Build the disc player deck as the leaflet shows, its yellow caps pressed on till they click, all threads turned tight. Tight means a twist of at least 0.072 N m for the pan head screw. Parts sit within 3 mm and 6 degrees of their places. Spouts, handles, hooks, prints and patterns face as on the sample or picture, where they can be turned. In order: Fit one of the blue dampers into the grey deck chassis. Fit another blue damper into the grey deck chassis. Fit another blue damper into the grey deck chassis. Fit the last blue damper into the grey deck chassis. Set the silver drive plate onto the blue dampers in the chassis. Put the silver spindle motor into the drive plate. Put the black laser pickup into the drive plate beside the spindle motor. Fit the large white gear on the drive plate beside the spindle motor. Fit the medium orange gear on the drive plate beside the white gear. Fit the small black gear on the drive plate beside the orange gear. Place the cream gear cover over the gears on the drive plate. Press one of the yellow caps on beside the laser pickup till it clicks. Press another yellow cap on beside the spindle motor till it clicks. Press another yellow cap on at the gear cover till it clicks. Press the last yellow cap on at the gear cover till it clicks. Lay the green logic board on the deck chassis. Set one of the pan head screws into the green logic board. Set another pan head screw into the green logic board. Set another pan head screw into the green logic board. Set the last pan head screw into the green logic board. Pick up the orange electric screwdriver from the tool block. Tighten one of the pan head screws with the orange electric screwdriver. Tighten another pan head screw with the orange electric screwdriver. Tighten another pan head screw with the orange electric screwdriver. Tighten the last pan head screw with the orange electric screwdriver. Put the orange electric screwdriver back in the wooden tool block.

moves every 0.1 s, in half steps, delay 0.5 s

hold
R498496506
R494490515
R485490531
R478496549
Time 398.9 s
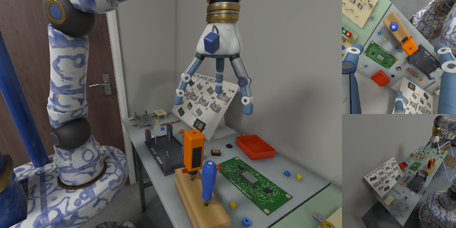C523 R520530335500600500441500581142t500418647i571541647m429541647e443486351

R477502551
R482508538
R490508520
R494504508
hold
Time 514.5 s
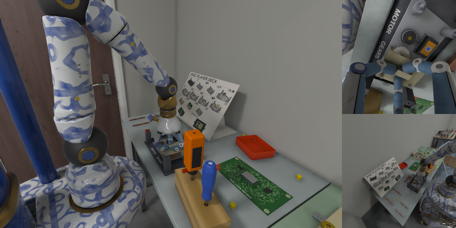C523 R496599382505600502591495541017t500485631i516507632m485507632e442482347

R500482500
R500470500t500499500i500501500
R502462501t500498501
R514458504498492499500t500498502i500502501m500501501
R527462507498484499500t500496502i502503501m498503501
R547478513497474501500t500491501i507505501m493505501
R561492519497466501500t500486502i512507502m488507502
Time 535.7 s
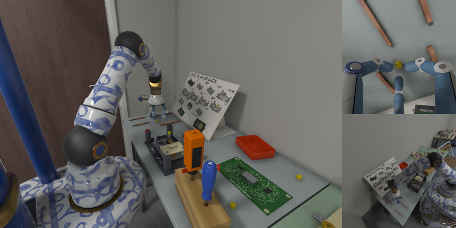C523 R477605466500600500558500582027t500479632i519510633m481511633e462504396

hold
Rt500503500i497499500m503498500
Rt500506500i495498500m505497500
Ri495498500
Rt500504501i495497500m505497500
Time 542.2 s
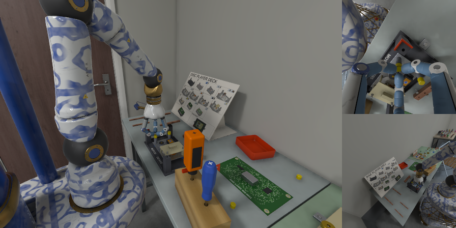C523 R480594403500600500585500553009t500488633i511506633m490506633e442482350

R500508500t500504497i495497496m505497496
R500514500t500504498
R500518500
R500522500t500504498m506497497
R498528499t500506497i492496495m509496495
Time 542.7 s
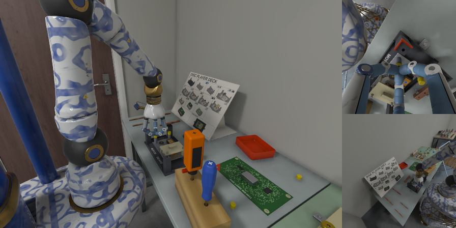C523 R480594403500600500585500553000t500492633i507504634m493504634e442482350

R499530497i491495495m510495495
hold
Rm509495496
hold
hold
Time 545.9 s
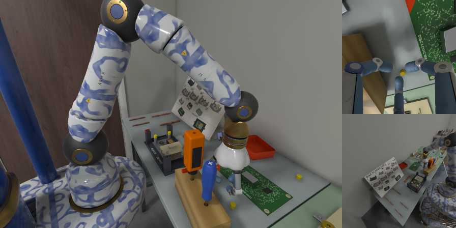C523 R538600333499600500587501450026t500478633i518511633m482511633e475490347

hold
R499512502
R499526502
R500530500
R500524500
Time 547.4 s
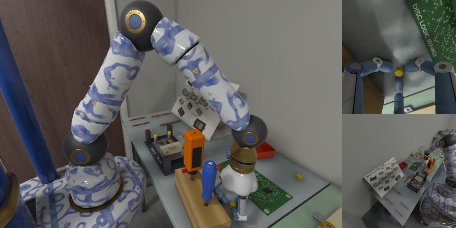C523 R540610327500600501582500443024t500480633i518510633m483510633e481494346

Rt500500499i497499498m502498498
Rt500502497i495497495m505497495
Rt500505496i493496494m508496494
Ri494497495
Rm507496496
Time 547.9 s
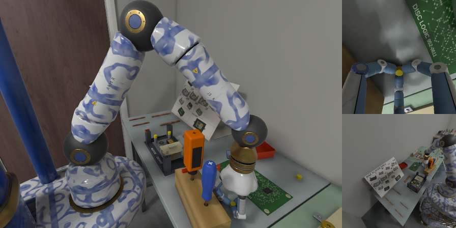C523 R540610328500600501582500443012t500487633i513507633m488507634e481494346

Rm506496496
hold
hold
R501484503
R500468506
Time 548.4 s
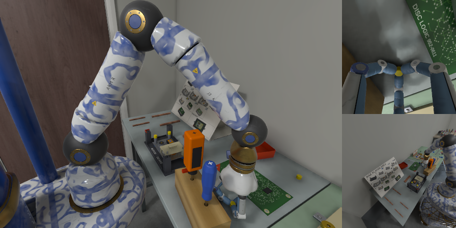C523 R540610328500600501582500443010t500487632i511506632m489506632e481494346

R498450525500504500500
R495444548500508500500
R493452575500512500500
R491466594499516502500
R487474600499516502500i495496497
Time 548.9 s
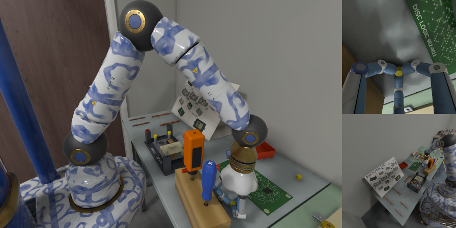C523 R540608328500600501582500443010t500487632i511507632m489506632e479493346

R479476602500516500500
R465476596502518501500
R454474591502520501500
R441474580502518501500
R427474572502518501500
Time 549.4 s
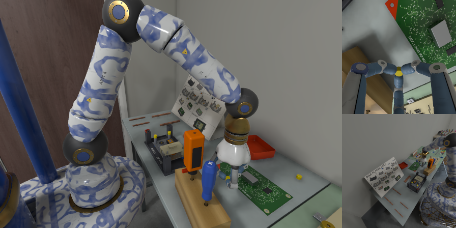C523 R539597345500600500576500435010t500487632i511507632m489506632e470488352

R419476564502518501500
R417480559499516502500
R428500548499514502500
R443520539501512503500
R467532523
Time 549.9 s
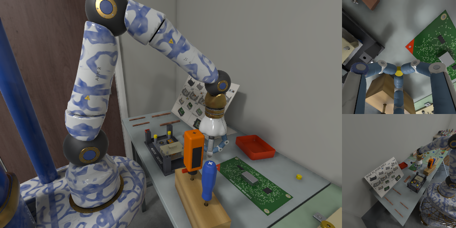C523 R527590368501600500565500424010t500487632i512506632m489506632e457484353

R487532510
R497520501
hold
R501500498
hold
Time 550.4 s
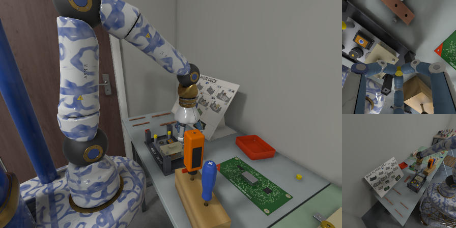C523 R509590381500600500555500416010t500487632i512506632m489506632e449483350

hold
R501506498
R502512496501500498500
R502514496
R499514497
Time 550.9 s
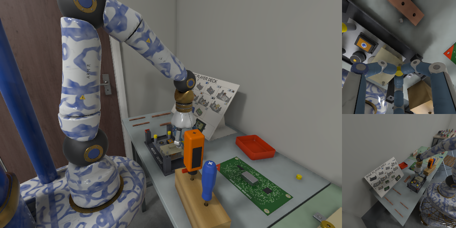C523 R508594382500600500554500416010t500487632i512506632m489506632e450483352

R500514500
R500512500t500503498i496498497m505497497
Rt500501499i498499499m502499499
Rt500499500i501500500m499500500
Rt500499500i501501500m499501500
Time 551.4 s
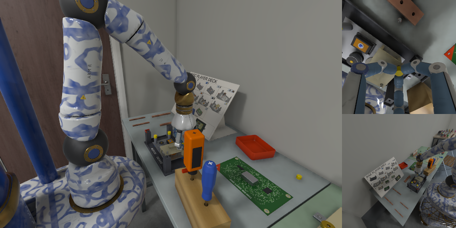C523 R509596381501600501554500416010t500487632i512506632m489506632e451483352

Rt500498500i502501500m498501500
Rt500498500i502501500m498501500
Rt500498500i502501500m498501500
Rm498501500
R500498500i501501500m498501500
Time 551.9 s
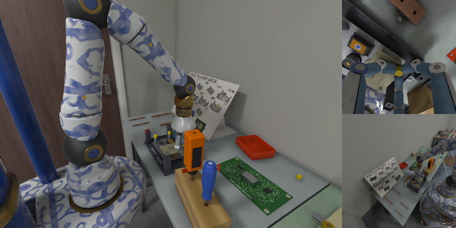C523 R509598381501600501554500416014t500484632i513507632m487507632e452483353

R502488501m499501500
R501478503
R501478503
R500486500i500501500
R502494501
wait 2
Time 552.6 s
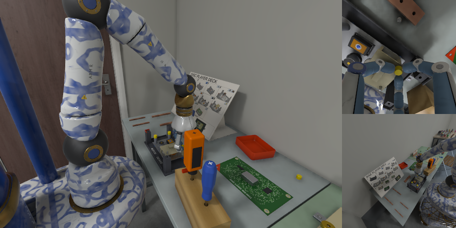C523 R509596381501600501554500416019t500483632i515508632m485508632e451483352

Rt500502500i498499500m502499500
Rt500504500i496498500m504498500
hold
Rt500504500i496498500m504498500
Rt500504500i496498500m504498500
Ri496498500m504498500
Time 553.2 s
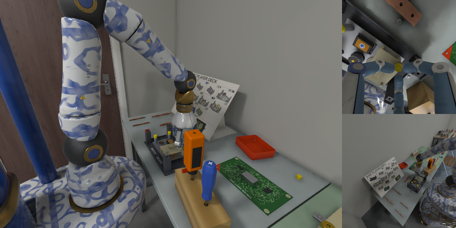C523 R509594382501600501554500416019t500483632i515509632m485508632e450483352

Rt500504500i496497500m504498500
Rt500504500i496497500m504498500
Rt500504500i496497500m504498500
Rt500504501i496498500m504498500
Rt500502499i497498498m503498498
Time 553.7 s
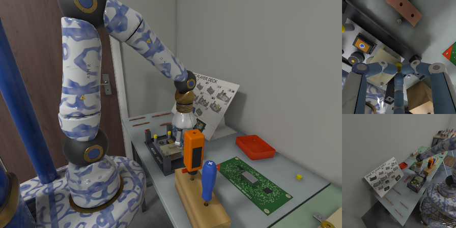C523 R509594382501600501554500416007t500489632i510506632m490506632e450483352

R500506500t500503498i495497497m505497497
R500512500i495497496m505497496
R500516500
R500520500t500503498
R500526500t500504498i494497497m506497497
R500530500499500502500t500506497i491496495m509495495
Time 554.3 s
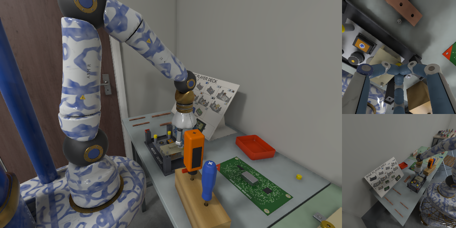C523 R509594382501600501554500416000t500493633i507504634m493504634e450483352

Ri491495496m509495496
Ri491495496
hold
hold
R500512500t500504499i493496497m507496497
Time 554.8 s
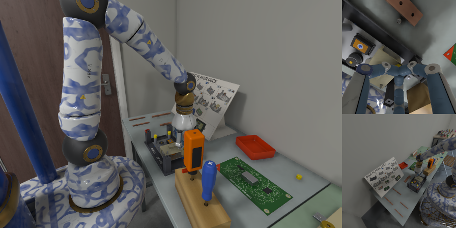C523 R509596381501600501554500416000t500493631i506503631m494504631e451483353

R498498504t500496501i501501500m499500500
R491476518t500488502i509506501m490505501
R484456534t500486502i512507501m488507501
R477448545
R478456547t500495500
R483476536
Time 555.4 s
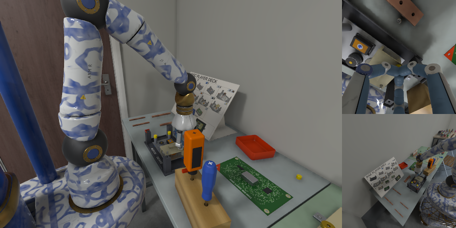C523 R509596381500600500554500416000t500493631i506503632m494503631e451483352

R491494522
R496504509
R498502504
hold
hold
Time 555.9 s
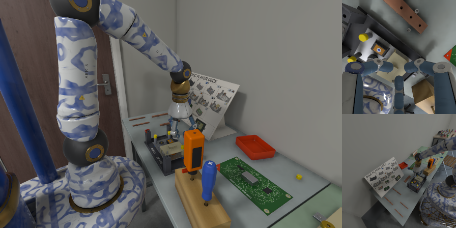C523 R504586391501600500554500416025t500479633i518510633m482510633e446482350

B500499500
B499493500
B496483500
B494471500
B492462500
B491456500
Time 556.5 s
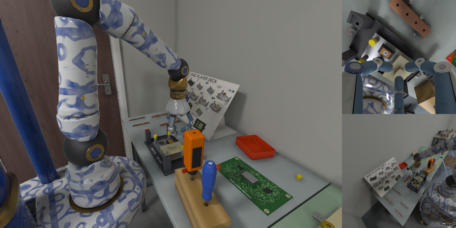C523 R504586393500600500554500416026t500478633i518510633m482511633e447482351

B491456500
B492460501
B493469501
B496481500
hold
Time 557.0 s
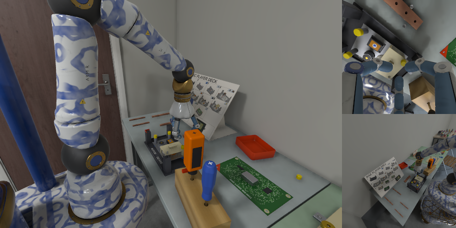C523 R509586381500600500554500416026t500478633i518510633m482511633e453482337

hold
hold
hold
hold
hold
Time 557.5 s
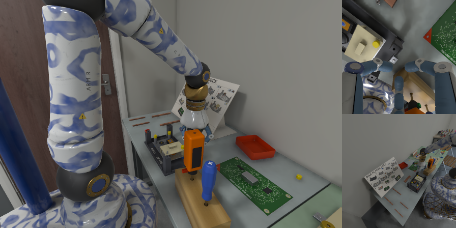C523 R516586366500600501554500416026t500478633i518510633m482511633e459482324

R514502497500494500500
R535504495500486500500
R562506491501476498500
R583508487502466496500
R599512485502460496500
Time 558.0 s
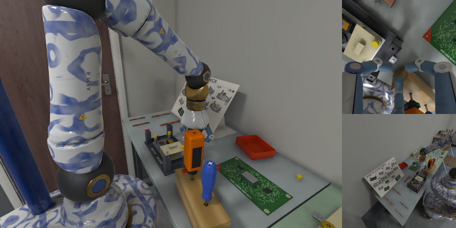C523 R516586366500600500554500416026t500478633i518510633m482511633e459482324

R608514484500456496500
R613514484500454496500
R611512483500454496500
R611512483500456496500
R610512485500456494500
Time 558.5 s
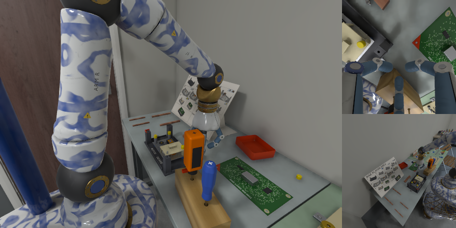C523 R530587364501600501570500429026t500478633i518510633m482511633e469485331

R610512485500454494500
R613512484500454494500
R613514484500454496500
R610514485498454495500
R608514484499456493500
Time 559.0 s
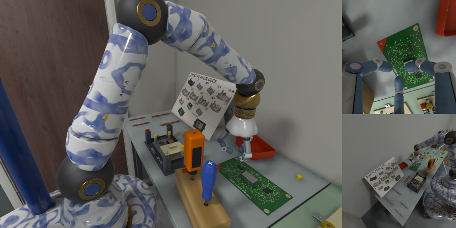C523 R559591360502600501592498462026t500478633i518510633m482511633e489494337

R604514485500458494500
R594520487500462496500
R580528490500468496500
R552534495500478496500
R527532498500490496500
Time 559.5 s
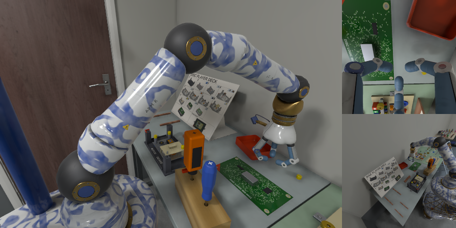C523 R588594356505600502600495502026t500478633i518510633m482511633e511510337

R511518500
R504506500501500498500
hold
hold
hold
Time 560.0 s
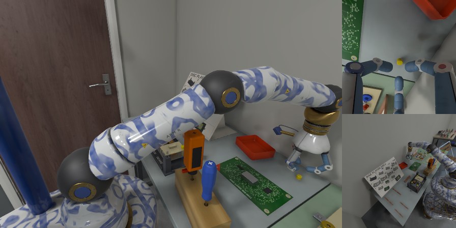C523 R607601353506600503595493530026t500478633i518510633m482511633e524529335

hold
R497508501
R497518501
R497528501
R497532501
R497528501
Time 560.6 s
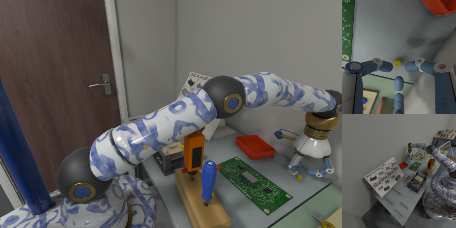C523 R608603353507600504595492530026t500478633i518510633m482511633e524529335

R500518500
R500508500
R500502500
Rt500504500i497498500m502498500
Rt500506500i495497500m504497500
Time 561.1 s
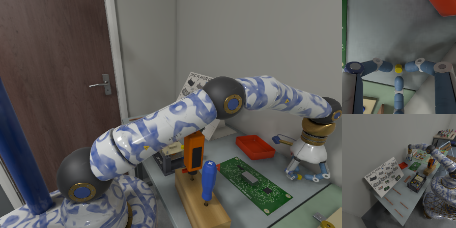C523 R607609353507600504595492530026t500478633i518510633m482511633e525530335

Rm504497500
Rt500504500i495497500m505498500
Rt500504500i495497500m505498500
Rt500504500i495497500m505498500
Rt500499500i498499499m501499499
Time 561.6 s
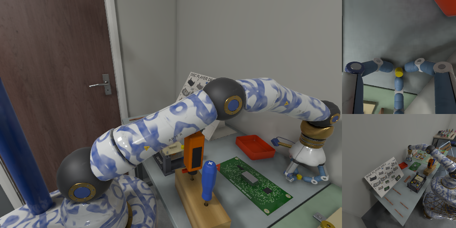C523 R607610353507600504595492530021t500482633i516509633m483509633e525531335

Rt500501498i496498496m503498497
Rt500503497i493496494m506496495
Rt500505496i493496494m507496494
Rt500505497m507497495
Ri494497496
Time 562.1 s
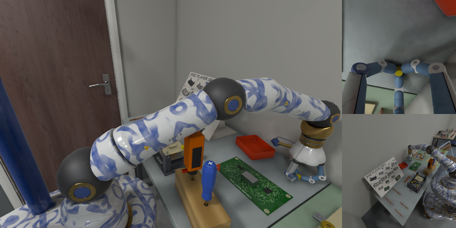C523 R607610353507600504595492530012t500486633i512506634m488507634e525531335

Rm506497497
hold
hold
R500484500
R496466500500498500500
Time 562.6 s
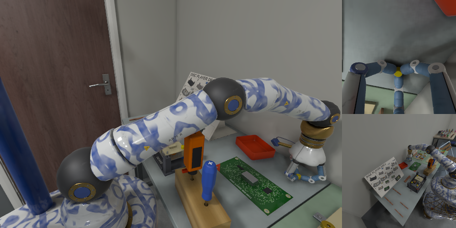C523 R607610353507600504595492530010t500486632i511506632m489506631e525531335

R477446503500496500500
R453438509500494500500
R427448513500490500500
R406468517499488502500
R395482519499488502500
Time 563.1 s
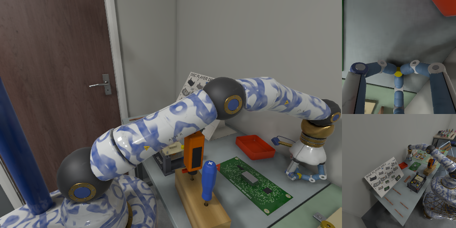C523 R607607353507600504595492530010t500486632i510506632m488507632e524529335

R393488518499486502500
R392488520499486502500i495497497m506496496
R394488521499486502500
R394488521499486502500
R393490518499486502500
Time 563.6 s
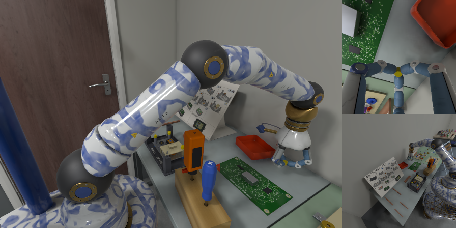C523 R588597357507600504592491538010t500486632i510506632m488507632e509508335

R392490520499486502500
R394488521498486504500
R396488522498486504500
R395488519501486503500
R393488518501486503500
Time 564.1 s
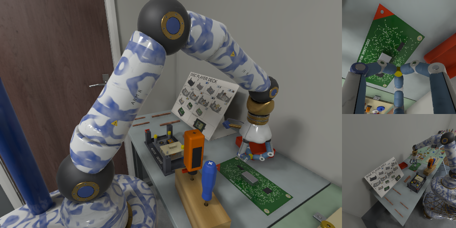C523 R560594362507600505586491550010t500486632i511506632m488506632e489493332

R392488520499486502500
R394490521499486502500
R396490522499486502500
R397490520501486503500
R398492521501486503500
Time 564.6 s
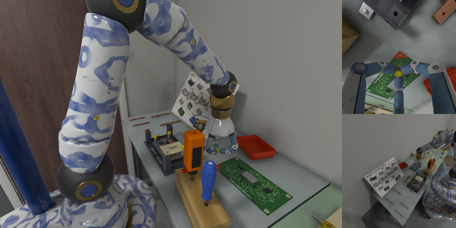C523 R533591367506600506580491560010t500486632i511506632m488506632e470485328

R408500518499488502500
R422510515499490502500
R448522511501492503500
R474526506
R490518504
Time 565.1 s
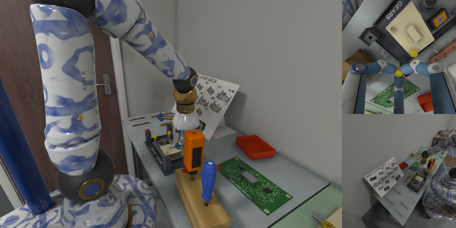C523 R505588372506600506571491570010t500486632i511506632m488506632e453482320

hold
hold
hold
hold
hold
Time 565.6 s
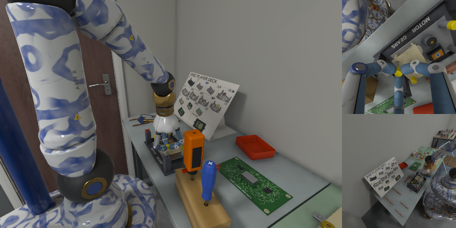C523 R493593375505600507568492573010t500486632i511506632m488506632e450482319

R503506499492500499500m506495495
R503512499487500499500
R502518501487500499500
R500518500492500499500
R500516500496500500500
R500514500t500504498i496497498m505497497
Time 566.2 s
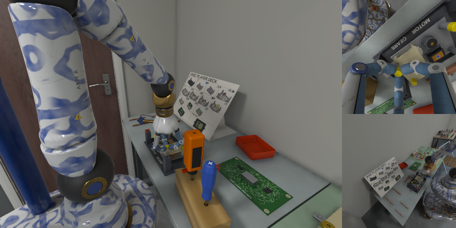C523 R493593375505600505567493573010t500486632i511506632m488506632e451482320

R500510500t500501499i499499499m502499499
Rt500499500i501500500m499500500
Rt500499500i501501500m499501500
Rt500498500i501501500m498501500
Rt500497500i502501500m498501500
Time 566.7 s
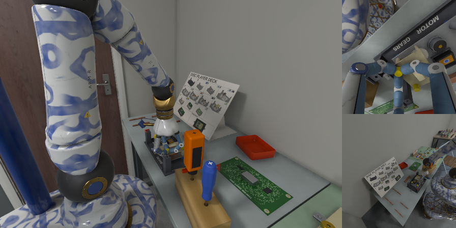C523 R494598374505600498567498574010t500486632i511506632m488505631e456482325

hold
Rt500499500i502501500
R500496500i502501500
R500486500
R500478500i501501500m500501500
R501478498502500505500i501501500m499501500
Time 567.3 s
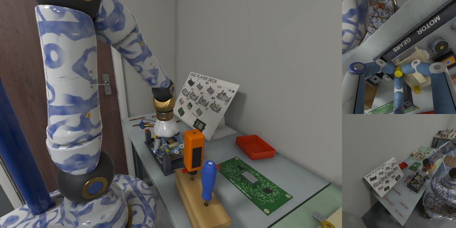C523 R494598374505600498567498574015t500483632i513507632m486507632e456482325

R498486499502500510500t500500501m499501501
R498494499
R500498500500500504500
Rm500501500
Rt500505500i496498500m505498500
